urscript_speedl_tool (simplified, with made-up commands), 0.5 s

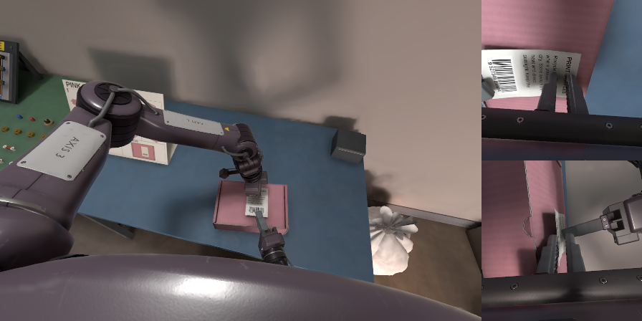R 60 700 227, -26 20 95, 2 -98 21, 10. L 61 706 323, 21 98 -2, 9 0 100, 12. Base. Head 7 57. Camera 1577, 0 84 54, 100 0 0

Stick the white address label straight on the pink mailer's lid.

right: speedl(in_tool([-0.003, 0.004, -0.049, 0.00, 0.00, 0.00]), a=5)
right: rq_move(225)
left: speedl(in_tool([-0.005, -0.031, -0.021, 0.00, 0.00, 0.00]), a=5)
left: rq_move(227)
set_base([0.000, 0.000, 0.000])
set_head([0.00, 0.00])
